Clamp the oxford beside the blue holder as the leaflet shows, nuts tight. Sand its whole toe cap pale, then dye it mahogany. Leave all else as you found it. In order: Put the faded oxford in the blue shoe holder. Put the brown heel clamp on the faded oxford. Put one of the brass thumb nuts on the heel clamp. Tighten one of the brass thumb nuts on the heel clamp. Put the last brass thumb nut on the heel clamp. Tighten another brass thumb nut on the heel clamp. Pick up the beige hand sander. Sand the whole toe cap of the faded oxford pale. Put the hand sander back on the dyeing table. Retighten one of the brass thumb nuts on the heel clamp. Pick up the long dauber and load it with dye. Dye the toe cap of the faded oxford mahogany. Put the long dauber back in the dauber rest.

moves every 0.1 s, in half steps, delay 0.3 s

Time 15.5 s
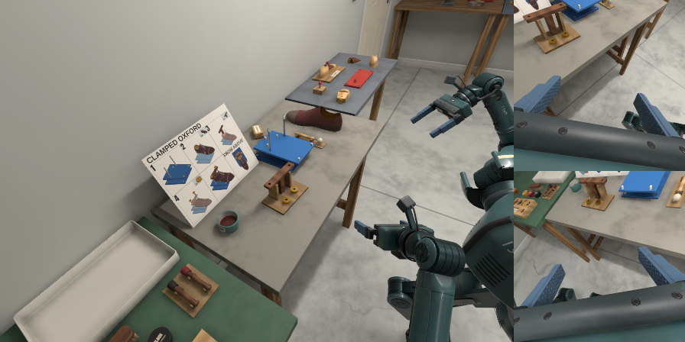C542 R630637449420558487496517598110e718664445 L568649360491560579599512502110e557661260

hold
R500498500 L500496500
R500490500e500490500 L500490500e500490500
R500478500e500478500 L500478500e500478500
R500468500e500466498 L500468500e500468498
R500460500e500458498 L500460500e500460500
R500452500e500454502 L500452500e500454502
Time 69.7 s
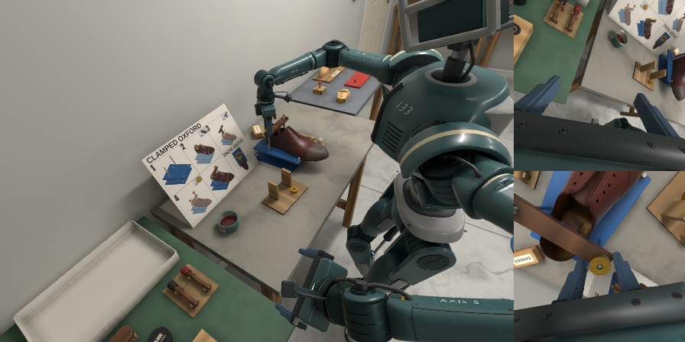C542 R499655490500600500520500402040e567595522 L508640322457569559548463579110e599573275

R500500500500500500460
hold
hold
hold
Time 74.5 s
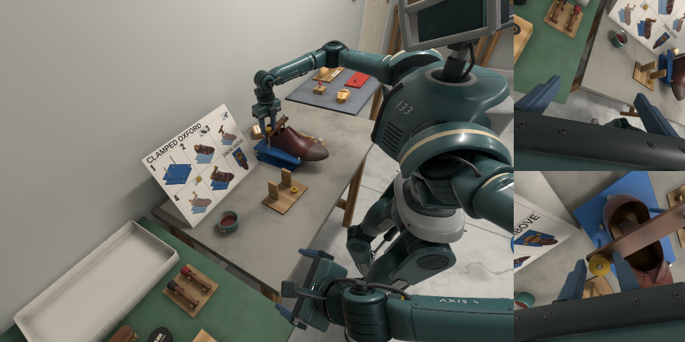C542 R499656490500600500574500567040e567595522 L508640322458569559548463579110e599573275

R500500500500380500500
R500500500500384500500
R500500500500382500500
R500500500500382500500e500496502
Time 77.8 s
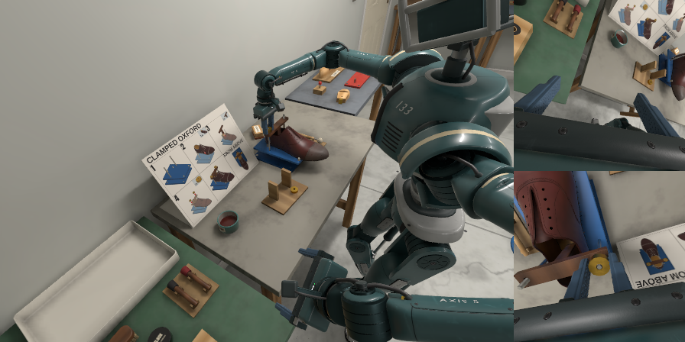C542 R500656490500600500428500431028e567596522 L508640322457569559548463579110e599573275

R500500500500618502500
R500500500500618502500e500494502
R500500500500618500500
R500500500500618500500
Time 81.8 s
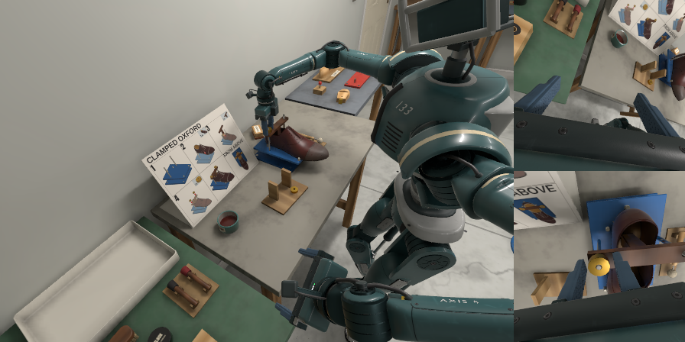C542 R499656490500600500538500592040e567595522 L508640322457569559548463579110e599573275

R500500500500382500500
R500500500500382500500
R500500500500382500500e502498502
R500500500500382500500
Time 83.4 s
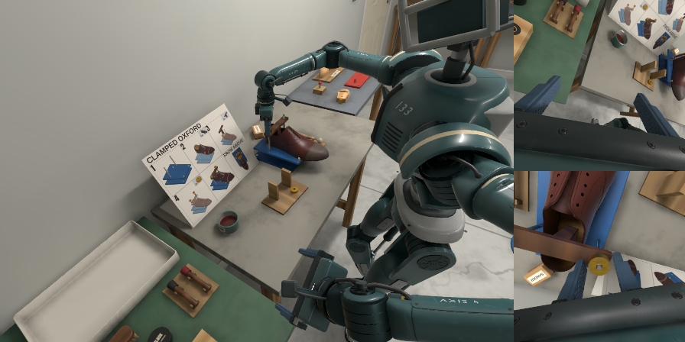C542 R500656490500600500500500400040e567596522 L508640322457569559548463579110e599573275

hold
R500500500500500500460
hold
hold
hold
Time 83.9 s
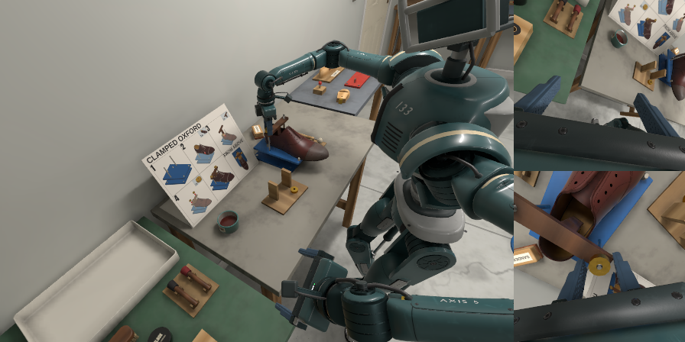C542 R500656490499600500521500402040e567595522 L508640322457569559548463579110e599573275

hold
hold
R500500500500510500500
R500500500500550500500
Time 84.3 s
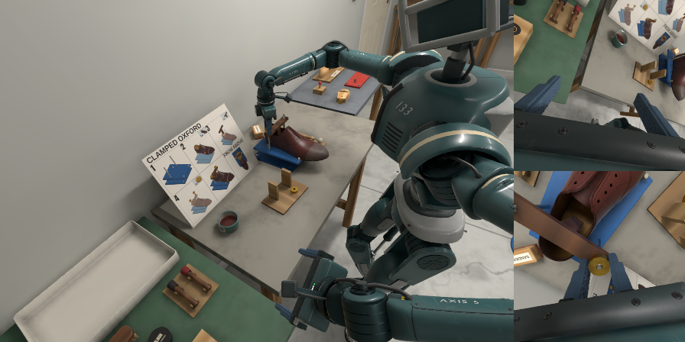C542 R500656490499600500521500402028e567595522 L508640322457569559548463579110e599573275

R500500500500592500500
R500500500500614500500
R500500500500618500500e498496502
R500500500500618500500
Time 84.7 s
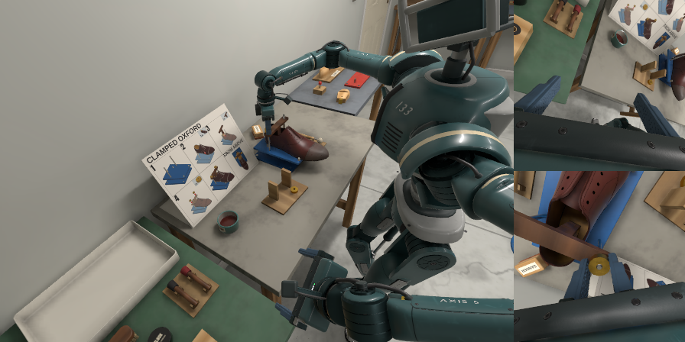C542 R500656490500600500496500400028e567595522 L508640322457569559548463579110e599573275

R500500502500618500500
R500500502500618500500
R500500502500618500500
R500500500500620500500e500496502
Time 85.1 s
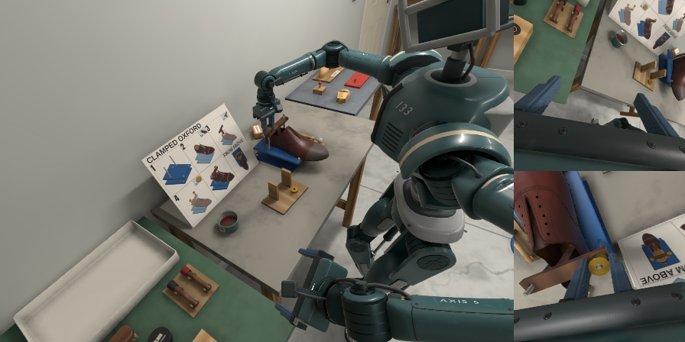C542 R500656490500600501414500449028e567595522 L508640322457569559548463579110e599573275

R500500500500618502500
R500500502500618502500
R500500502500618502500
R500500502500620502500e502498502
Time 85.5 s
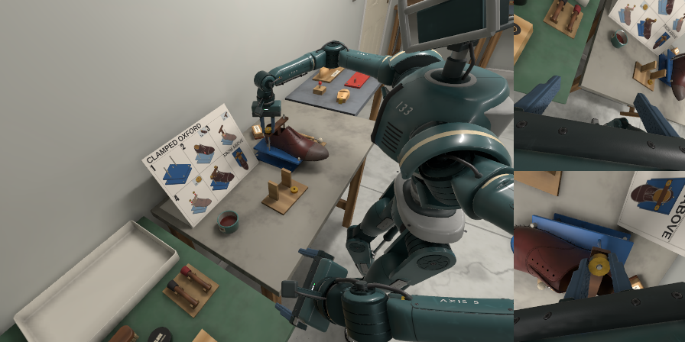C542 R499656490500600501403500523028e567595522 L508640322457569559548463579110e599573275

R500500502500618500500
R500500500500618500500
R500500500500620500500
R500500500500618500500e500496502
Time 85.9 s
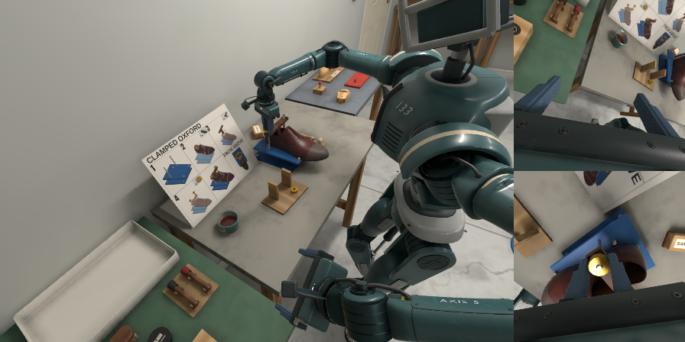C542 R499656490500600500466500594028e567595522 L508640322457569559548463579110e599573275

R500500500500618500500
R500500500500620500500
R500500500500618500500
R500500500500618500500
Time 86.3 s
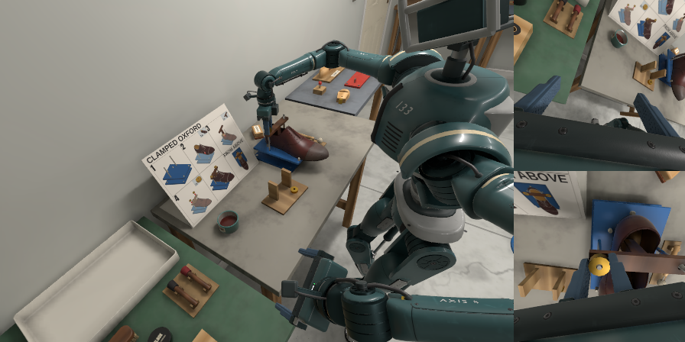C542 R499656490500600500542500591028e567595522 L508640322457569559548463579110e599573275

R500500500500618500500e498496500
R500500500500618500500
R500500500500618500500
R500500500500620500500
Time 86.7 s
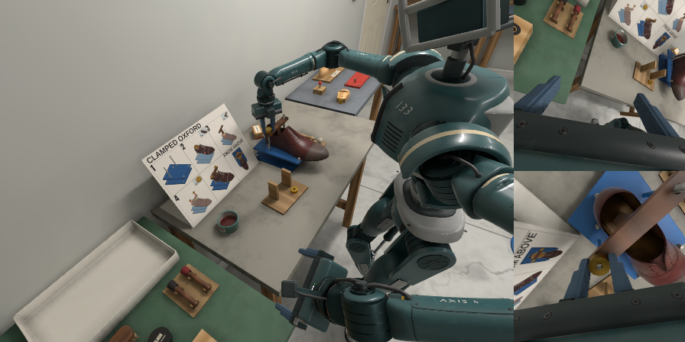C542 R499656490500600500597500525028e567596522 L508640322457569559548463579110e599573275

R500500500500612500500
R500500500500570500500
R500500500500524500500
R500500500500504500500
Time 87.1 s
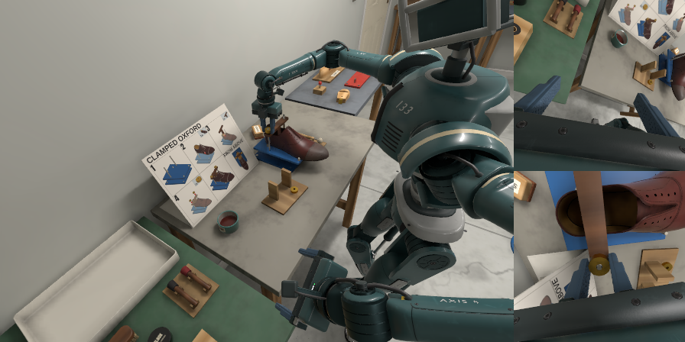C542 R500656490500600500581500441028e567595522 L508640322458569559548463579110e599573275

hold
R500500500500500500514
hold
hold
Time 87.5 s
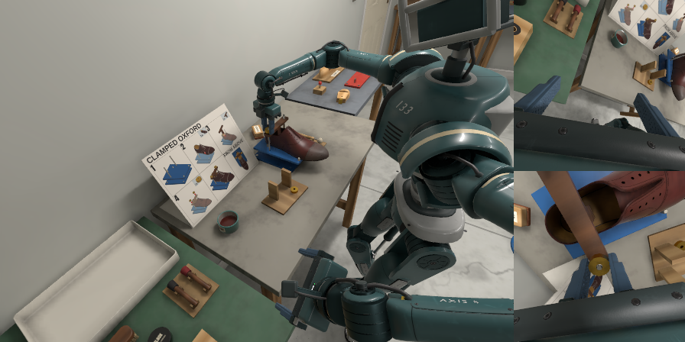C542 R500656490500600500567500426028e567595522 L508640322457569559548463579110e599573275

hold
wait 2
R500480500
R503462496500498500500e502476500
R512452471500488500500
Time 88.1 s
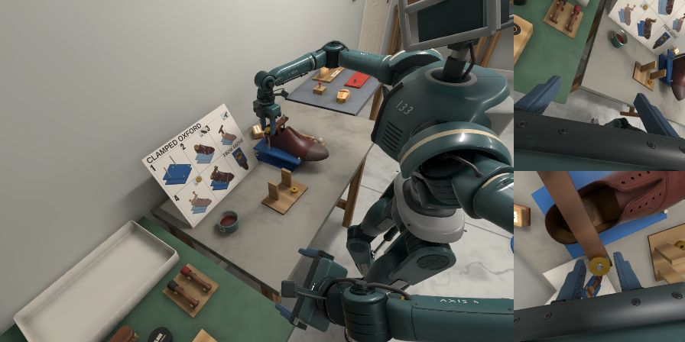C542 R500656490500600500567500426042e567595522 L508640322457569559548463579110e599573275

R522454443500476500500
R532466418500466500500
R538480404500460500500
R541492397500456500500
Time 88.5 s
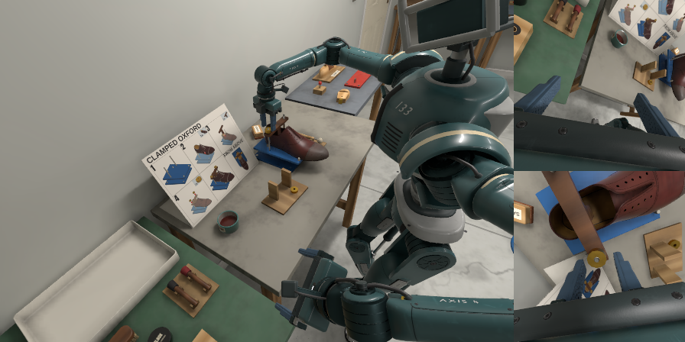C542 R501650488500600500570500428042e567592522 L508640322457569559548463579110e599573275

R543504397500456498500
R540528403500454498500
R535552410500454500500
R531572422498456500500
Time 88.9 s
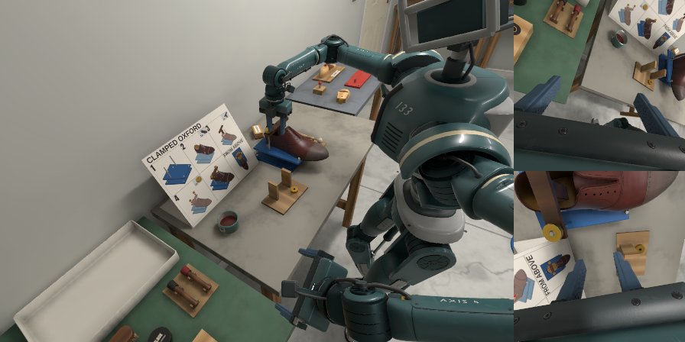C542 R509645465499600501589501455042e562589517 L508640322457569559548463579110e599573275

R528582433498456500500
R522574446500462500500
R518560456500470500500e478524471
R510540471500482500500
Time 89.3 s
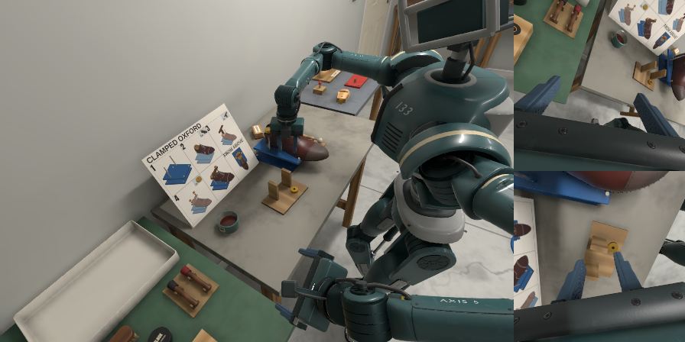C542 R517657446500600501599500487042e554596510 L508640322457569559548463579110e599573275

R506524485500490500500
R503512494
R500502498498498500500
hold
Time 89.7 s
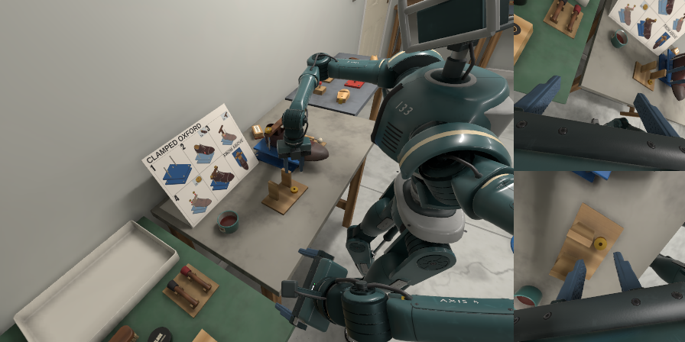C542 R520668439499600501600500506042e551600505 L508640322458569559548463579110e599573275

hold
R500516500
R500534500
R500550500500502500500
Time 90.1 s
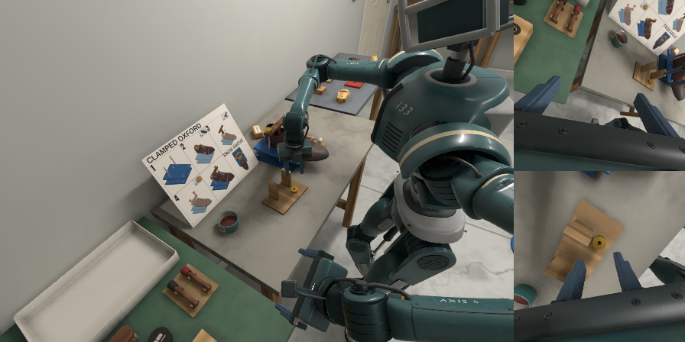C542 R520669438500600500600500509042e551601505 L508640322457569559548463579110e599573275

R498560502
R498566500
R498562500
R500548500500502500500
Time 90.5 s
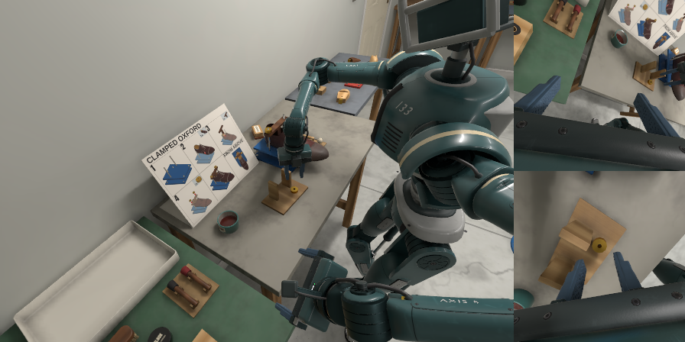C542 R520676438500600500600500508042e551604504 L508640322457569559548463579110e599573275

R500534500
R500526500
R500520500
R500510500
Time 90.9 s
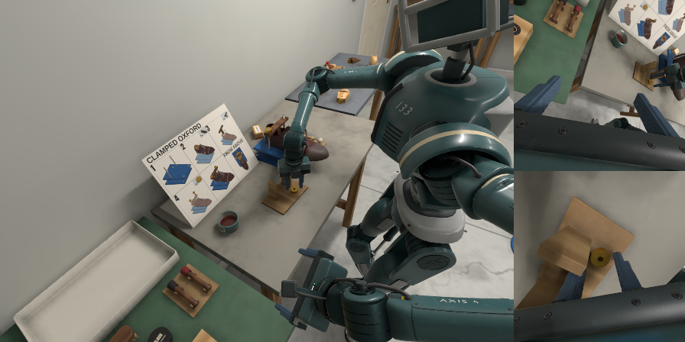C542 R520689438500600500600500507042e551612502 L508640322457569559548463579110e599573275

hold
R500500500
R500500500500500502460
R500500500500500500460
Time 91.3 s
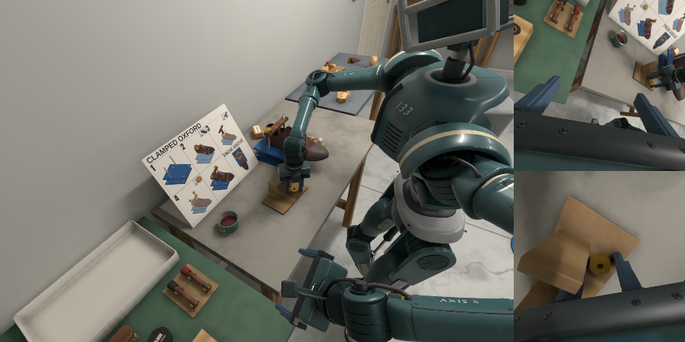C542 R520693438500600500600500507042e551614501 L508640322457569559548463579110e599573275

R500500500500500500464
hold
hold
hold
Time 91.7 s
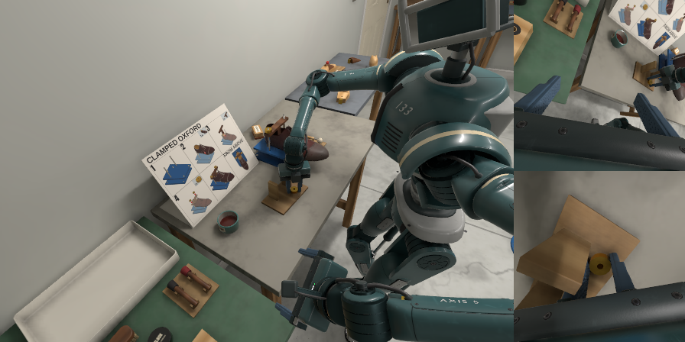C542 R520693438499600500600501507029e551614502 L508640322457569559548463579110e599573275

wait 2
R500480500
R500458500e495474503
R500434500e495458507
R502420500
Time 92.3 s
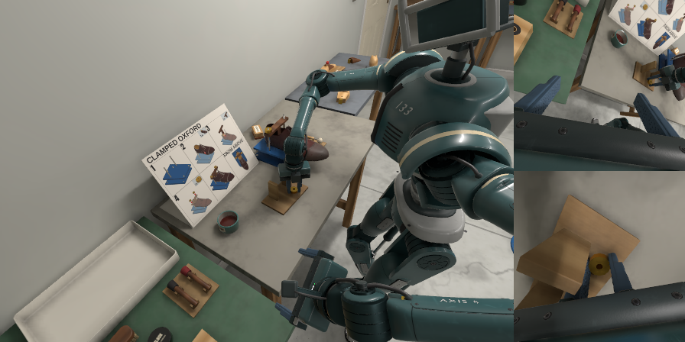C542 R520693438499600500600501507028e551614502 L508640322457569559548463579110e599573275

R502412502500496500500
R499414506500490498500
R499436510500476498500
R497456518502460500500
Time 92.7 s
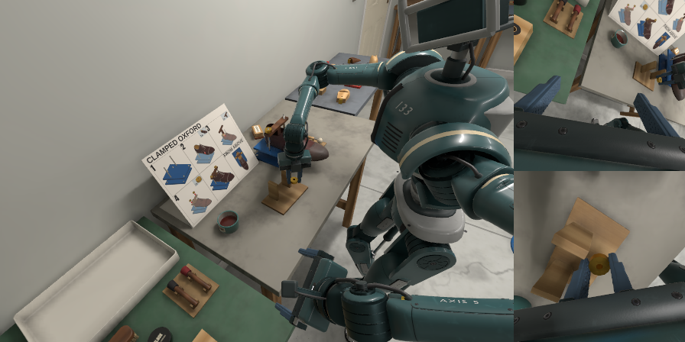C542 R520678438499600500600501507028e551606504 L508640322457569559548463579110e599573275

R499468524502446500500
R498468528500436500500
R498468532500430500500
R497466534500426500500
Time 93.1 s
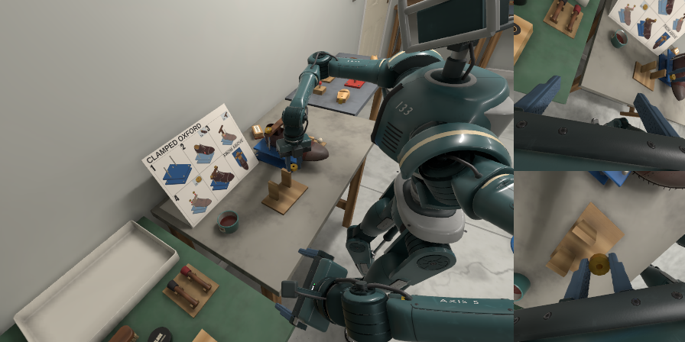C542 R520665441499600501595501530028e552599507 L508640322457569559548463579110e599573275

R497470538500422498500
R494476540500422500500e525482526
R494484544500424500500e525482524
R495490548502424500500e527490524
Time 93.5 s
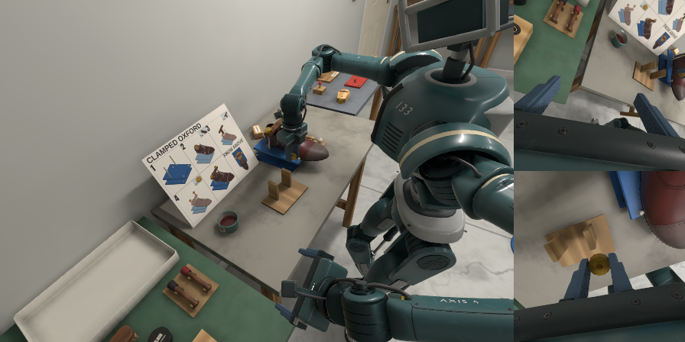C542 R519657448499600500567500574028e556595512 L508640322457569559548463579110e599573275

R495492550502422500500
R495492550500422500500
R495492550500422500500
R497496550500422500500
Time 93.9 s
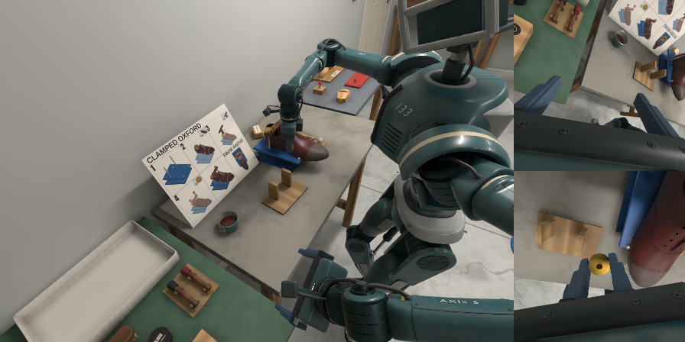C542 R518654458499600501516500599028e562592517 L508640322457569559548463579110e599574275

R495494548500424500500
R495492548502424500500e526492518
R495492550502422500500
R495494550500422500500
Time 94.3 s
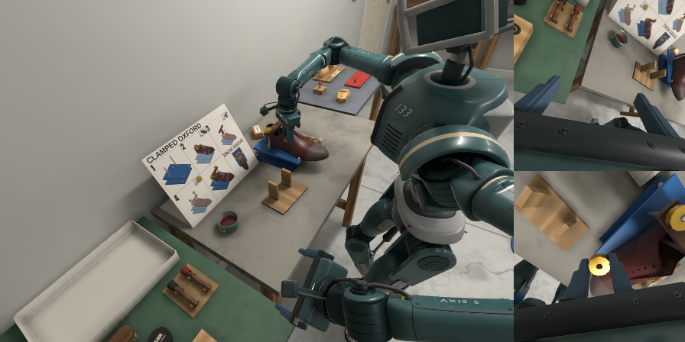C542 R517653470499600500452500588028e570592523 L508640322458569559548463579110e599574275

R495496550500422498500
R493492550500422500500
R495492550500422500500
R495494550502422500500
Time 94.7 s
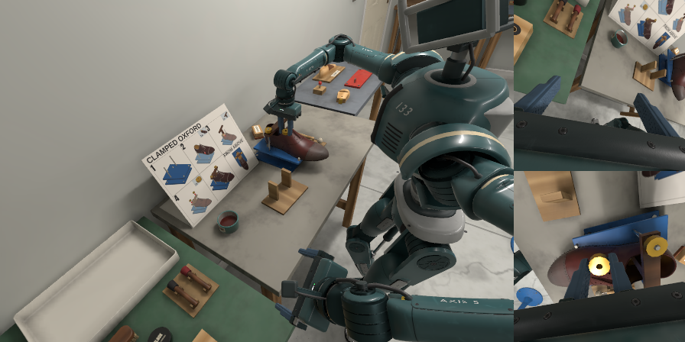C542 R516651479499600500416499554028e574592526 L508640322457569559548463579110e599573275

R495494548502422500500e517496508
R495492550500422500500e519492509
R495492550500422500500
R495494548500424500500
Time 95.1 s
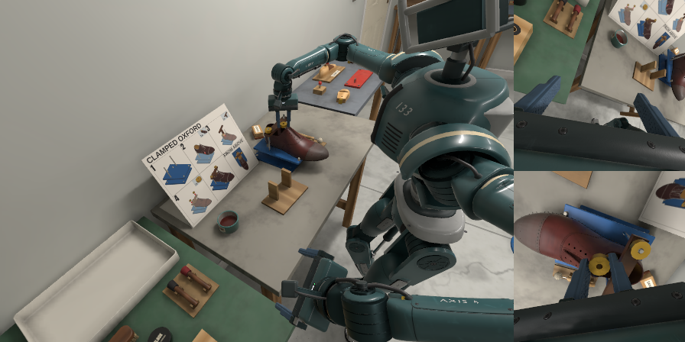C542 R515650490499600501400499499028e578592529 L508640322457569559548463579110e599573275

R495492548502422500500
R495492550502422500500
R495488548500426498500
R496488544500428498500
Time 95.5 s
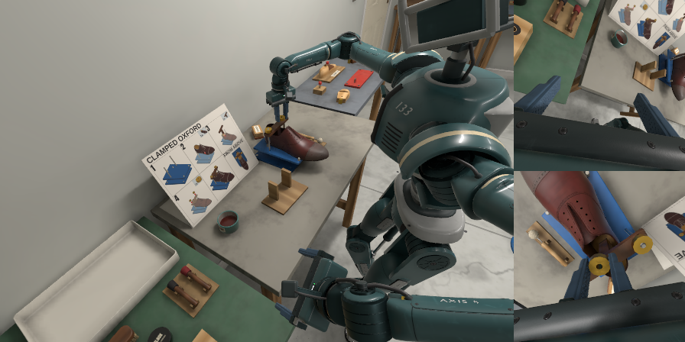C542 R514648502499600500421500438028e583592531 L508640322457569559548463579110e599573275

R497488538502436500500
R497490534502446500500
R496494526500456500500
R497502520500468500500e502492500
